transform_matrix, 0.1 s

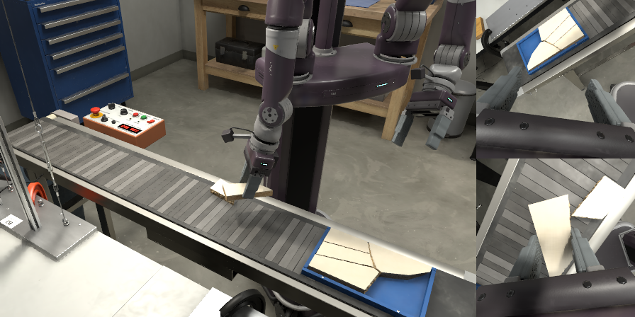R 241 -396 87, -8 -26 -96, -97 25 2, 44. L 400 -37 229, 34 -60 -72, -90 0 -43, 94. Base. Camera 959 -736 703, -76 33 -55, 40 92 1
right matrix: -0.231 -0.969 -0.085 0.241 -0.934 0.245 -0.259 -0.396 0.272 0.019 -0.962 0.087; gripper: 0.044
left matrix: -0.262 -0.902 0.343 0.400 -0.798 0.003 -0.602 -0.037 0.542 -0.432 -0.721 0.229; gripper: 0.094
base: 0.000 0.000 0.000

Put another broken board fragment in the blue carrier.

right matrix: -0.135 -0.990 -0.048 0.290 -0.955 0.143 -0.261 -0.368 0.265 0.010 -0.964 0.086; gripper: 0.034
left matrix: -0.262 -0.903 0.342 0.400 -0.797 0.003 -0.604 -0.037 0.544 -0.431 -0.720 0.229
